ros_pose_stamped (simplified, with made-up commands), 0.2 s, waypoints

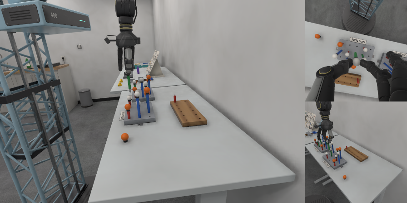R 379 126 244, -7 -3 -100, -39 92 0, 16, tips 0 -20 174, 30 95 176, 0 19 177, -30 95 176. Camera 635 -721 364, -16 93 -32, 99 14 -8
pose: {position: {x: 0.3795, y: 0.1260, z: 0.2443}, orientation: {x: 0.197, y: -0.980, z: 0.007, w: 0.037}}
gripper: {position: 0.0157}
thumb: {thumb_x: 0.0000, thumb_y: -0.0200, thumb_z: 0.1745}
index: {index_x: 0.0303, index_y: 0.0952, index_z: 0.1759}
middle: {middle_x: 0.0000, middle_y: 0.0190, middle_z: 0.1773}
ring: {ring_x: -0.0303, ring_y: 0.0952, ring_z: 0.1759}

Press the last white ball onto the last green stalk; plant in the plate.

pose: {position: {x: 0.3683, y: 0.1256, z: 0.2172}, orientation: {x: 0.201, y: -0.979, z: 0.006, w: 0.037}}
gripper: {position: 0.0007}
thumb: {thumb_x: 0.0000, thumb_y: 0.0161, thumb_z: 0.1546}
index: {index_x: 0.0303, index_y: 0.0951, index_z: 0.1760}
middle: {middle_x: 0.0000, middle_y: -0.0361, middle_z: 0.1386}
ring: {ring_x: -0.0303, ring_y: 0.0957, ring_z: 0.1755}
